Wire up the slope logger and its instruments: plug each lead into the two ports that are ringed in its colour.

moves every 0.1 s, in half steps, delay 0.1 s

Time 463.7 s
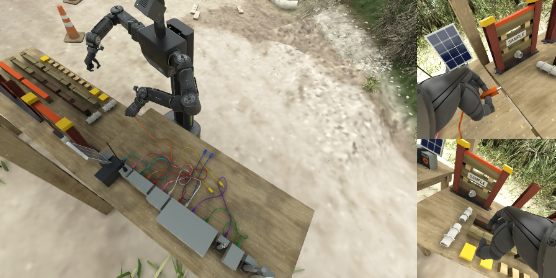C558 R318754539520596483438500421015t514520591i514559592m505537562r491534555l481534549e352705634 L397755448473594521562500578003t514472590i516451592m505463553r492465548l482466543e493700426

B500482497
B500487498
hold
hold
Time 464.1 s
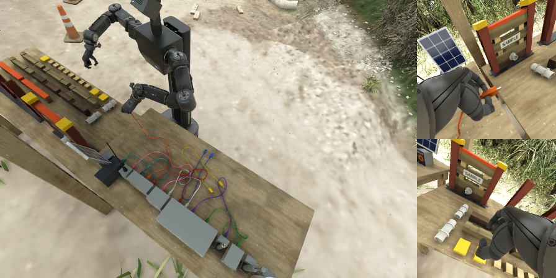C558 R314753543520596483438499422015t514520591i514559592m505537562r491534555l481534549e348705638 L393755452473594521563500578003t514472590i516451592m505463553r492465548l482466543e488700430

hold
hold
hold
hold
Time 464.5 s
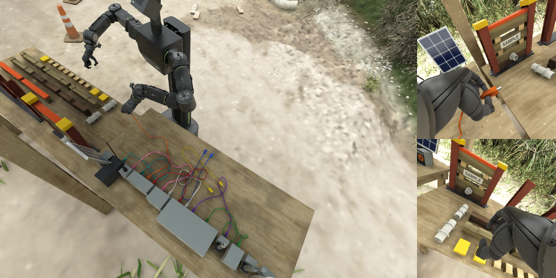C558 R315753543520597483438500422015t514520591i514559592m505537562r491534555l481534549e348705638 L393756451473594522563500578003t514472590i516451592m505463553r492465548l482466543e488700430

L500502494501492498500
L499508483503482497500
L498514469504468495500
L497520458507458495500
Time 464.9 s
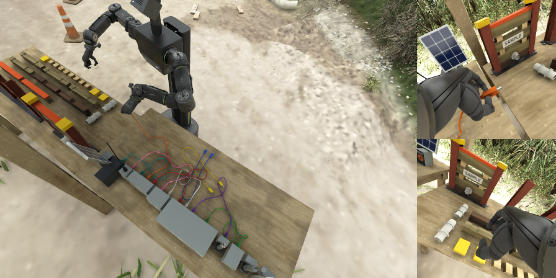C558 R315753543520597483438499422015t514520591i514559592m505537562r491534555l481534549e348705638 L393757449473594521556498583003t514472590i516451592m505463553r492465548l482466543e486701430

L495522454508452494500
L494524449509450492500
L494524449509448492500
L494524449510448495500e464504495
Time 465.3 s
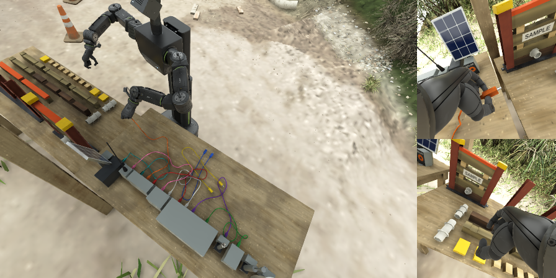C558 R315753543520597483438499422015t514520591i514559592m505537562r491534555l481534549e348705638 L391760442472594518533492594003t514472590i516451592m505463553r492465548l482466543e481703429

L495524451510448495500e459490496
L495524451511448496500e456476496
L494524449510448498500e451468495
Re498500499 L494524449510448498500e450464499
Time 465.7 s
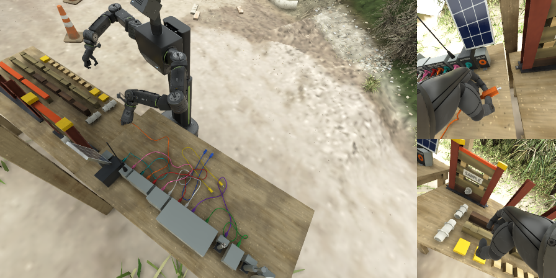C558 R315753543520597483438499422015t514520591i514559592m505537562r491534555l481534549e348705638 L390765434469594516505485599003t514472590i516451592m505463553r492465548l482466543e475700428

L494524449510448498500e446462501
L494522449511448499500e451472502
L495522448510448501500
L495522448510448501500
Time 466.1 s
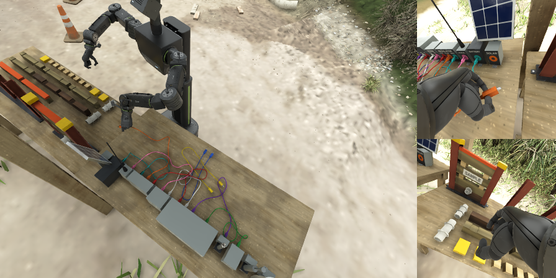C558 R315753543520597483438499422015t514520591i514559592m505537562r491534555l481534549e348705638 L389768425465593512477479595003t514472590i516451592m505463553r492465548l482466543e468696428

L495524448511448502500e466510502
Re498502499 L494524449511448502500e458500506
L494524449510448504500e462502504
Re498504499 L492526451510448504500e461508508
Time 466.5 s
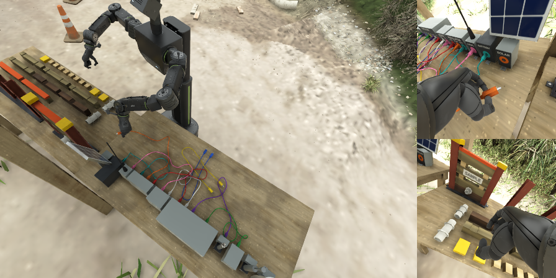C558 R315754543520597483438500422015t514520591i514559592m505537562r491534555l481534549e348704638 L388773417462592507451473583003t514472590i516451592m505463553r492465548l482466543e462697429

L491526452509450505500
L492530454510448506500
L491534458509448508500
L490536460509450508500
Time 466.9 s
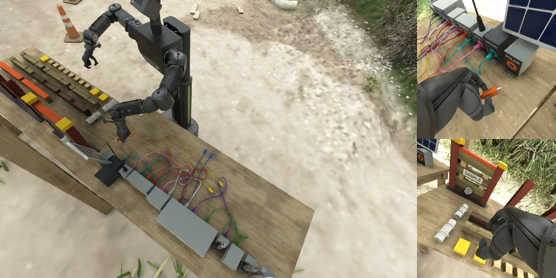C558 R315753543520597483438499422015t514520591i514559592m505537562r491534555l481534549e348705638 L386776410459591502433468567003t514472590i516451592m505463553r492465548l482466543e458699429

L491540468508458507500
L488538474505466507500
L488538477502478504500
L487534478
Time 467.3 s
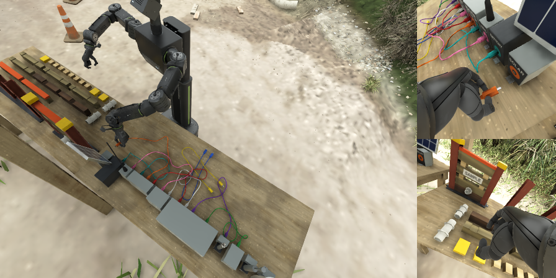C558 R315753543520597483438499422015t514520591i514559592m505537562r491534555l481534549e348705638 L383783404455589495421463548003t514472590i516451592m505463553r492465548l482466543e452706431

L490524481
L491514486
L495506490
hold
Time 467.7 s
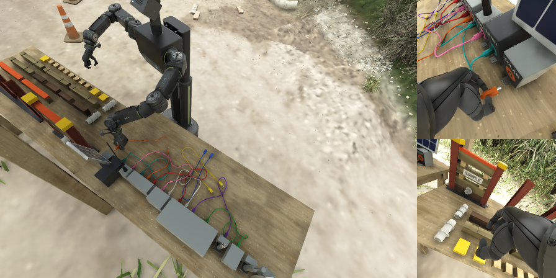C558 R315753543520597483438500422015t514520591i514559592m505537562r491534555l481534549e348705638 L382787401455589494420463547003t514472590i516451592m505463553r492465548l482466543e449708432

L501498498
hold
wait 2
L507500495
L514500491
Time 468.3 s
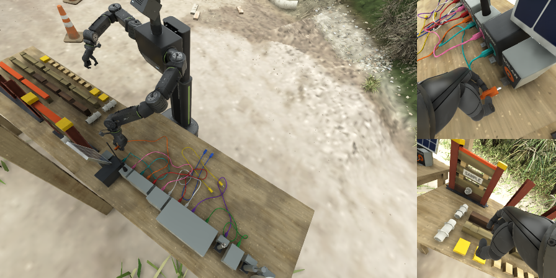C558 R315753543520596483438500422015t514520591i514559592m505537562r491534555l481534549e348705638 L382787401455589494420463547003t514472590i516451592m505463553r492465548l482466543e449708432

L517500486500498500500e507494498
L519500487
L516500488
L512500492
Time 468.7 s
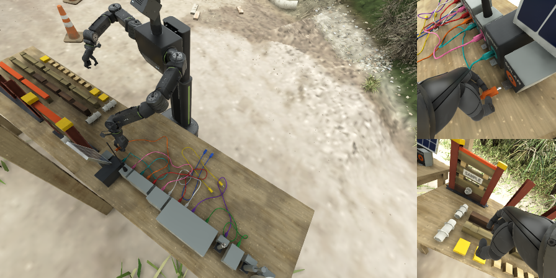C558 R315753543520597483438499422015t514520591i514559592m505537562r491534555l481534549e348705638 L384787399455589494419463546003t514472590i516451592m505463553r492465548l482466543e450708432

hold
hold
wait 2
L500498494499500502500
L496498486
